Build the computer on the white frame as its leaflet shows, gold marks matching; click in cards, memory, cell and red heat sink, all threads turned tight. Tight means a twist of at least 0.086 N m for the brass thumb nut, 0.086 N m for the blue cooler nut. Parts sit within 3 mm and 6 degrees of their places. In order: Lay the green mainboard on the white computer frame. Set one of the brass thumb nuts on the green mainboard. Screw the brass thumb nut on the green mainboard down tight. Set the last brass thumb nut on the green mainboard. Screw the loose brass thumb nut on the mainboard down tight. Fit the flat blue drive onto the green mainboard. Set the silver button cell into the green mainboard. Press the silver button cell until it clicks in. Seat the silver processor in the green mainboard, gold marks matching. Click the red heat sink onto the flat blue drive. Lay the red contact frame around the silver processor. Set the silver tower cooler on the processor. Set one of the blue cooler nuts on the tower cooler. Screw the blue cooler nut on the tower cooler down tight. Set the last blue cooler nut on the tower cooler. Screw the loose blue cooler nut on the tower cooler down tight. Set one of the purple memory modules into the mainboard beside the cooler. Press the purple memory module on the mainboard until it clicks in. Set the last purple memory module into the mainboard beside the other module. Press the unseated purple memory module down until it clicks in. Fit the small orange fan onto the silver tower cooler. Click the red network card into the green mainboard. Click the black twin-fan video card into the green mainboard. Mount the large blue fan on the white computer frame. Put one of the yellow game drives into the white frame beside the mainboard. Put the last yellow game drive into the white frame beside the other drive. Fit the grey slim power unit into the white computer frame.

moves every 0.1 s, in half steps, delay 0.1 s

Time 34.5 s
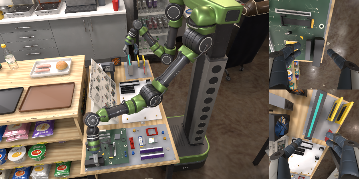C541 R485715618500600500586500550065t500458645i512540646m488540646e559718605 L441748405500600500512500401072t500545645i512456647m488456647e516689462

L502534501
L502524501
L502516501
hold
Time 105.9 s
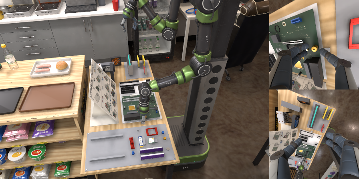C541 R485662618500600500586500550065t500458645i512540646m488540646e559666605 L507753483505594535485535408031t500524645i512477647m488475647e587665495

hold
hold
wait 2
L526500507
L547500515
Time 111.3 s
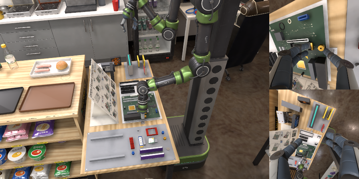C541 R485662617500600500586500550065t500458645i512540646m488540646e559666605 L506753488506593536487536408039t500533647i512477647m488477647e585666494

L530498467t500484496
L550498484
L555500510t500503501
L535500526t500507502
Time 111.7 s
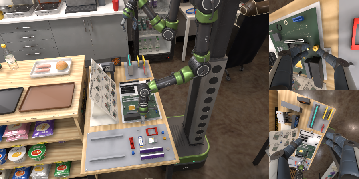C541 R485662618500600500586500550065t500458645i512540646m488540646e559666605 L508754484506593537486537408022t500516643i512477647m488477647e587666495

L509500527t500508502
L488498519
L479498508
L476498504
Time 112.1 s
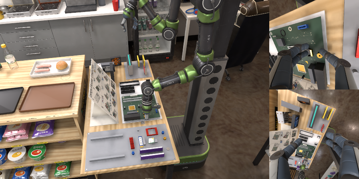C541 R485662618500600500586500550065t500458645i512540646m488540646e559666605 L512754487506593537486537408030t500523645i512477647m488477647e591665495

L474496505
L470496507
L468498513
L471500517t500493500
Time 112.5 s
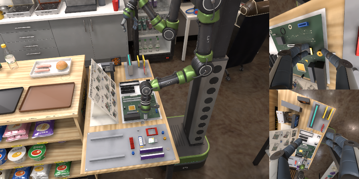C541 R486662617500600500586500550065t500458645i512540646m488540646e559666605 L510753487506593536487537408036t500530646i512477647m488477647e589665494

L473502517t500490499
L477502503t500486498
L479502480t500484497
L491500469t500483497
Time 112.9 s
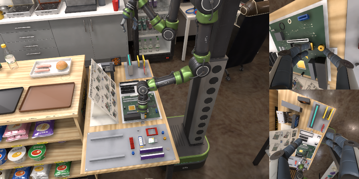C541 R485662617500600500586500550065t500458645i512540646m488540646e559666605 L506753488506593536487536408039t500533647i512477647m488477647e585666494

L504496470t500485497
L513494480t500489497
L516498489t500502500
Lt500507501
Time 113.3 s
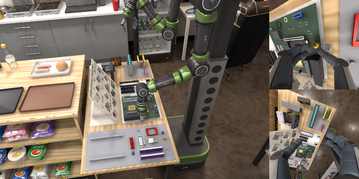C541 R485662618500600500586500550065t500458645i512540646m488540646e559666605 L505753484506593537486537408022t500516644i512477647m488477647e584666494

hold
Lt500505501
hold
hold
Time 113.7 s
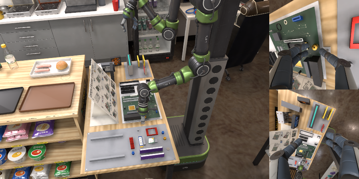C541 R485662618500600500586500550065t500458645i512540646m488540646e559666605 L506753483506593537486537408029t500523645i512477647m488477647e585666494

hold
hold
hold
L503500499493486500500t500495500i500505500m500506500
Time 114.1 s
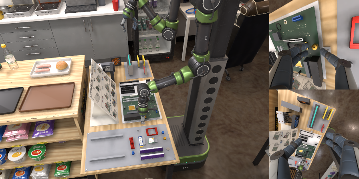C541 R485662618500600500586500550065t500458645i512540646m488540646e559666605 L506753483506593537486537408030t500524645i512477647m488477647e585666494

L504502500485472498500
L506506501478456498500t500495500i500505500m500506500
L507506504474448496500t500499500i500501500m500501500
L509508505470444496500t500492497i500506498m500507498
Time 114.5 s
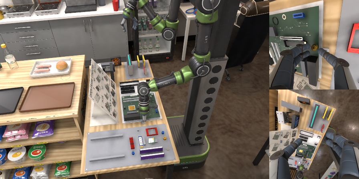C541 R485662618500600500586500550065t500458645i512540646m488540646e559666605 L507754483501596529502529404020t500519645i512482647m488482647e586666494

L507506504470442496500t500497500i500502500m500502500
L505506503472448497500t500494498i500505498m500506498
L505506503478456498500t500488495i500510496m500510496
L503504502483470497500t500493497i500506498m500507498
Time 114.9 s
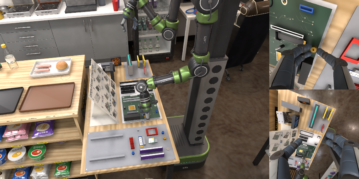C541 R485662618500600500586500550065t500458645i512540646m488540646e559666605 L507755483497599513533513407011t500514644i512486645m488487646e584666493

L503502502489480498500t500499500i500503500m500501500
Li500502501m500499501
Li500502500
Lt500499500i500501500
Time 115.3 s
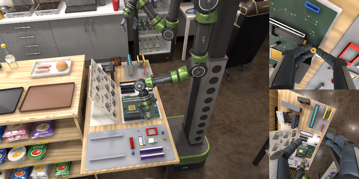C541 R485662618500600500586500550065t500458645i512540646m488540646e559666605 L508756484496600506544507411009t500513644i512487646m488489645e582666493

Lt500500501
Lt500501500i500499500m500499500
Lt500501500m500498500
Lt500496498i500504499m500502499
Lt500490496i500509497m500508497
Lt500491497i500507498m500507498
Lt500491496i500507497m500507497
Lt500489495i500509496m500508497
Lt500487493i500512495m500511495
Lt500487494
Lt500486494
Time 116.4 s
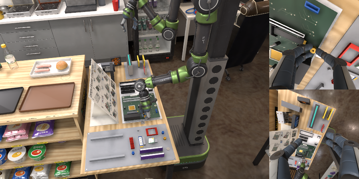C541 R485662618500600500586500550065t500458645i512540646m488540646e559666605 L508756484497600506544507411006t500512643i512488645m488490645e582666493

L502498501500502500500m500511496
L502498501500518500500i500512495
L501500503500536500500
L500500500500548500500
L500500500500554500500t500485493i500513495m500511495
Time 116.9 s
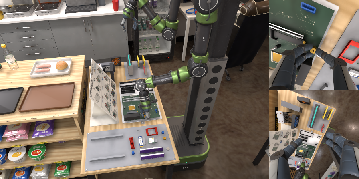C541 R485662618500600500586500550065t500458645i512540646m488540646e559666605 L508756484498600506533507406006t500512643i512488645m488490645e583666492

L500498500500556500500t500483491i500515494m500513494
L501498503500558500500t500484492i500514494m500512494
L502498501500558500500t500486494i500512495m500510496
L502498501500558500500m500511496
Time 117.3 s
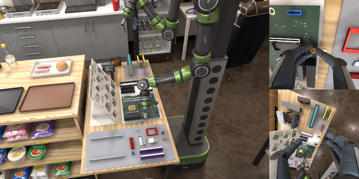C541 R485662618500600500586500550065t500458645i512540646m488540646e559666605 L507756484500600507501507400005t500512643i512489645m488491645e586666492

L502498501499556502500t500483492i500515494m500513495
L502500501499556502500t500484492i500514494m500512494
L502500501499556502500t500483492m500513494
L502500501500556500500t500480490i500516493m500515493
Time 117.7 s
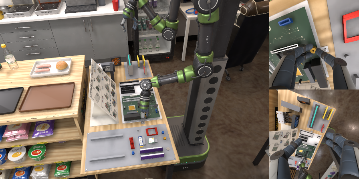C541 R485662618500600500586500550065t500458645i512540646m488540646e559666605 L507756484502600506469507405005t500512643i512489645m488491645e590665492

L502500501502556501500t500479489i500517492m500515493
L502498501502558501500i500518492m500516493
L502498501502558501500t500479489
L502498501499554502500
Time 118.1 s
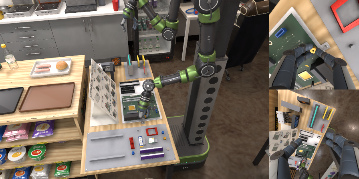C541 R485662618500600500586500550065t500458645i512540646m488540646e559666605 L507756484504600506440507421005t500512643i512489645m488491645e594665492

L502498501499538502500
hold
hold
Lt500481491i500516493m500513494
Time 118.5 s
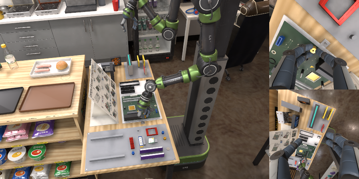C541 R485662618500600500586500550065t500458645i512540646m488540646e559666605 L507756484505600504424507435005t500512643i512489645m488492645e596664493

Lt500486494i500512495m500509496
hold
Lt500493497i500506498m500505498
L503500499t500499500i500501500m500501500
Lt500501500i500499500m500499500
Lt500502500i500498500m500498500
Lt500503499i500496499m500497499
Lt500508500i500492500m500490500
Lt500510501i500490500m500487500
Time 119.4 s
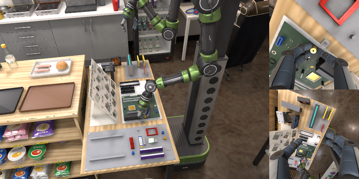C541 R485662618500600500586500550065t500458645i512540646m488540646e559666605 L507756484505600504424507435012t500516643i512485645m488488645e597664493

Lt500507502i500493501m500490501
hold
Lm500495502
L502498501500494500500t500502501m500494502
L503498502501484498500
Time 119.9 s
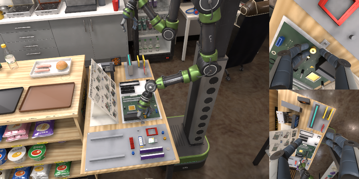C541 R485662618500600500586500550065t500458645i512540646m488540646e559666605 L507756484505600504424506435027t500522645i512477646m488480645e597664493

L503498502501470498500t500503501m500493502
L503498502500460500500t500501500m500492502
L501496503500454500500
L500496504500450500500m500491502
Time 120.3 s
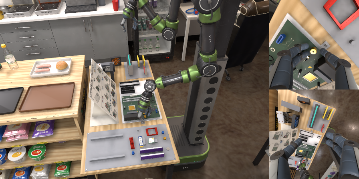C541 R485662617500600500586500550065t500458645i512540646m488540646e559666605 L508756484505600505434507425030t500525646i512477646m488480646e596664492

L498494503504450500500
L498494503511454497500m500490502
L501494498520458494500
L502494497527462491500m500491502
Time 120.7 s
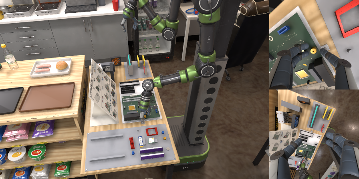C541 R485662618500600500586500550065t500458645i512540646m488540646e559666605 L508755484504600508456509410030t500524645i512477646m488478646e593665492

L503494495532466489500
L504492493535468489500m500501500
L510494492532472489500m500506499
L517498492523480493500
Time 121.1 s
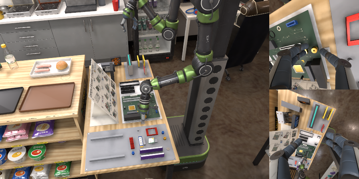C541 R485662618500600500586500550065t500458645i512540646m488540646e559666605 L508754484506596526476527407034t500524645i512477646m488470648e590665494

L522500502514488497500m500504499
L526502523
L518500532
L502500532m500501500
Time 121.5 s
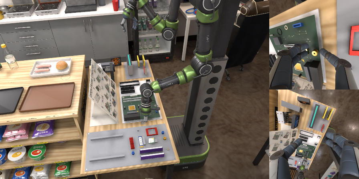C541 R485662618500600500586500550065t500458645i512540646m488540646e559666605 L511754484506593537486537408031t500524645i512477646m488476647e590665495

L488498519
L481498507t500497500
L477498502t500494499
L472498504t500493499
